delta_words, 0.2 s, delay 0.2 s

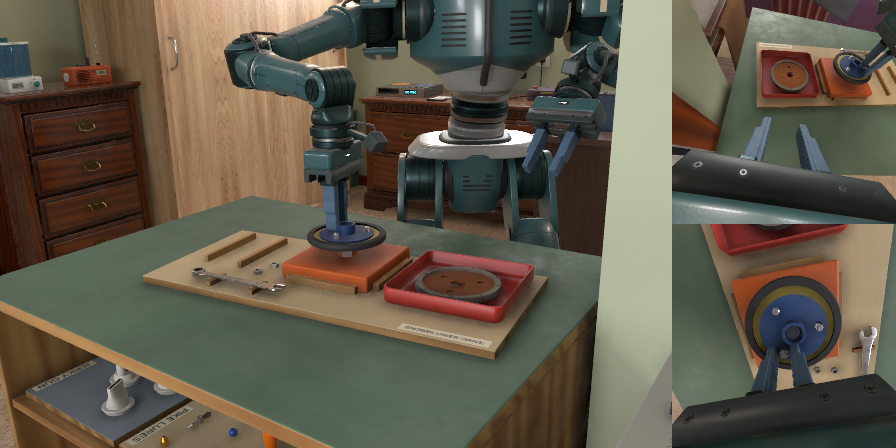R -11 309 1020, 1 100 -1, -46 0 -89, 18. L 321 238 1045, -50 70 -51, -70 1 71, 36. Base. Camera 396, -1 30 96, 100 4 0

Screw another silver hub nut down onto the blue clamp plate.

R left 2 up 17 away 1 L right 0 B500500500
